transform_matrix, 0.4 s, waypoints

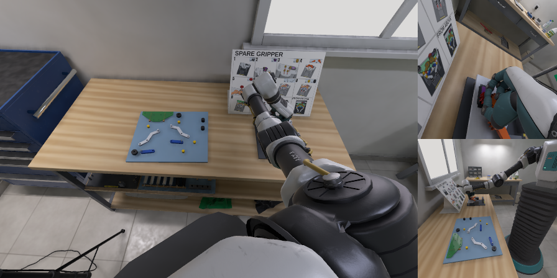R 381 -625 858, -2 -3 -100, -76 -65 4, 0, tips 17 40 105, 21 50 106, 6 44 68, -10 41 61, -22 40 55. Base. Head -31 53. Camera 58 -42 1494, 51 -31 -80, -52 -85 0
matrix: 0.649 -0.760 -0.022 0.381 -0.760 -0.649 -0.031 -0.625 0.009 0.037 -0.999 0.858; gripper: 0.000; thumb: 0.017 0.040 0.105; index: 0.021 0.050 0.106; middle: 0.006 0.044 0.068; ring: -0.010 0.041 0.061; little: -0.022 0.040 0.055
base: 0.000 0.000 0.000
head: -0.548 0.922

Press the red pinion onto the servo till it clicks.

matrix: 0.649 -0.761 -0.026 0.381 -0.761 -0.648 -0.034 -0.627 0.009 0.042 -0.999 0.857; thumb: 0.018 0.050 0.101; index: 0.021 0.042 0.102; middle: 0.006 0.044 0.063; ring: -0.010 0.043 0.057; little: -0.022 0.041 0.052
head: -0.547 0.922
